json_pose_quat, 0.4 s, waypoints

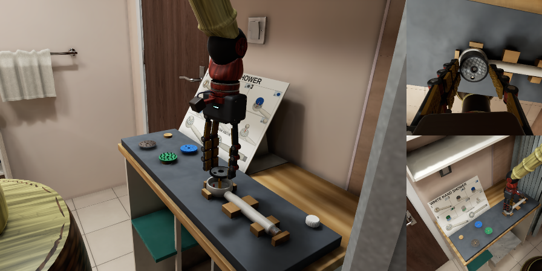R 536 72 103, -1 0 -100, 15 -99 0, 55. Camera 134 -407 422, 55 75 -36, 81 -58 2
{"arm": {"position": [0.536, 0.072, 0.103], "rotation": [0.001, -0.997, -0.075, 0.004], "gripper": 0.055}}

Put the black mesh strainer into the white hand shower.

{"arm": {"position": [0.536, 0.073, 0.095], "gripper": 0.051}}
